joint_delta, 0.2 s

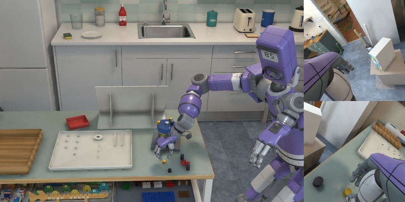R joints 100 42 -99 99 37 -62 80, 569 -149 41, 0 0 -100, 100 -8 0, 25, tips 15 27 124, 23 68 125, 6 67 125, -10 40 66. L joints 49 86 23 127 84 -108 49, 362 385 397, 0 0 -100, -94 -34 0, 96, tips 15 12 123, 21 -106 124, 4 -106 125, -13 -107 122. Torso joints 435. Base. Camera 1018 1305 1169, -22 -86 -47, -97 24 2

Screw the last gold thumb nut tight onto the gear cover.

R476491498479476516509496t500504499i500497500m500498499r500500499 L500500500500500499500500 B500500500
